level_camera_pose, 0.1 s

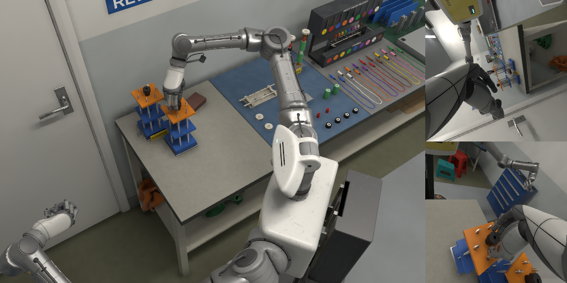R -130 1110 1091, -1 100 1, -35 0 -94, 39, tips 14 23 135, 26 78 136, 6 78 136, -11 44 71. L -473 1102 623, -30 34 89, -95 0 -32, 8, tips 17 -33 122, 18 -69 124, 7 -46 80, -11 -43 71. Base. Camera 1362, 1 78 63, 100 -1 0
R467777523499600501465500406039t500500500i500500500m500500500r500500500 L382775406470534589405500468008t500500500i500500500m500500500r500500500 B500500500

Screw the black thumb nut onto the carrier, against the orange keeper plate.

R467777522500600500513500401038t500501500r500500499 L382775406470534589405501468008
